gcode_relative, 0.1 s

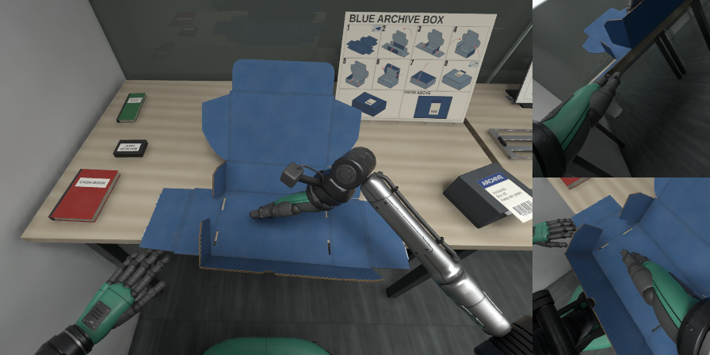R 332 -27 813, -62 22 -75, 73 50 -45, 29, tips 55 104 74, 27 143 97, 5 153 102, -18 145 98, -40 123 85. L 271 266 682, 44 -22 -87, -76 42 -50, 29, tips 55 -104 74, 27 -143 97, 4 -153 102, -18 -145 97, -40 -123 85. Base. Head 0 45. Camera 131 0 1291, 62 0 -79, 0 -100 0

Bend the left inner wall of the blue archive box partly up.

T1 G91 G1 X0.0 Y0.0 Z0.0 A0.0 B0.0 C0.0 S29.5
T2 G91 G1 X7.3 Y5.2 Z13.7 A2.5 B-0.9 C-1.7 S29.6
